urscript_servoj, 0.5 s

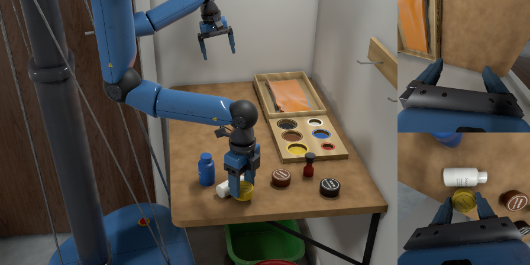R joints 31 -9 97 0 -88 24, 338 -368 47, 1 0 -100, 81 58 0, 54. L joints 5 -4 115 3 -101 77, 437 235 174, 17 -3 -98, -97 15 -18, 93. Torso joints 778. Base. Camera 32 -1314 862, 17 82 -54, 97 -22 -4
servoj([0.5350, -0.1533, 1.6928, 0.0029, -1.5340, 0.4158]) # right
rq_move(109) # right
servoj([0.0830, -0.0776, 2.0072, 0.0463, -1.7572, 1.3420]) # left
rq_move(2) # left
set_torso([0.778])
set_base([0.000, 0.000, 0.0000])

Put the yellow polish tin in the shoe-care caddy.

servoj([0.3243, -0.0536, 1.7167, 0.0047, -1.6608, 0.4834]) # right
rq_move(136) # right
servoj([0.0830, -0.0770, 2.0063, 0.0462, -1.7571, 1.3421]) # left
set_base([0.000, 0.000, -0.0001])
